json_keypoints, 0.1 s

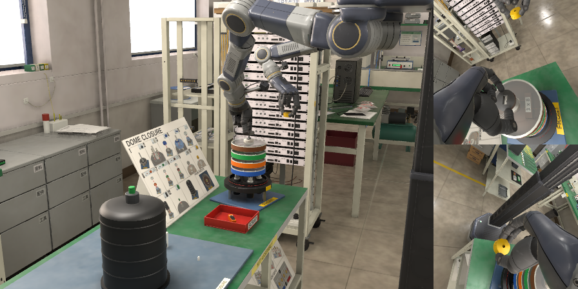R 410 -365 287, 0 0 -100, -95 32 0, 24, tips 15 25 124, 24 64 125, 6 64 125, -10 43 56, -22 42 51. L 481 -142 239, -15 -1 -99, -24 97 2, 22, tips 17 -21 107, 17 -71 108, 7 -45 63, -10 -43 56, -22 -42 51. Base. Camera -111 1341 611, 42 -87 -25, -90 -44 0
{"right": {"points": [410.2, -364.6, 407.0, 430.5, -371.6, 286.9, 389.3, -357.6, 287.0], "thumb": [14.8, 25.0, 124.0], "index": [23.7, 63.5, 125.0], "middle": [6.0, 63.7, 125.3], "ring": [-10.5, 43.1, 56.1], "little": [-21.9, 41.9, 50.9]}, "left": {"points": [499.5, -140.8, 357.5, 476.2, -122.2, 239.4, 486.3, -162.5, 238.4], "thumb": [16.5, -21.4, 106.8], "index": [17.2, -71.1, 107.6], "middle": [6.5, -45.0, 62.9], "ring": [-9.8, -42.9, 55.6], "little": [-22.0, -42.0, 50.6]}, "base": [0.0, 0.0, 0.000]}

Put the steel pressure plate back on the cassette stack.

{"right": {"points": [410.1, -364.4, 407.1, 423.5, -369.1, 287.1, 396.2, -359.8, 287.2], "thumb": [17.1, 41.9, 120.0], "index": [21.9, 52.6, 121.3], "middle": [5.8, 57.7, 122.9], "ring": [-10.7, 43.4, 56.0], "little": [-21.4, 41.9, 50.8]}, "left": {"points": [499.2, -140.1, 352.2, 478.0, -128.7, 233.9, 484.5, -154.7, 233.3], "thumb": [17.4, -30.9, 104.1], "index": [18.7, -61.2, 103.7], "middle": [6.6, -45.1, 62.9], "ring": [-10.7, -42.7, 56.1], "little": [-21.3, -41.1, 51.5]}, "base": [0.1, -0.1, 0.000]}
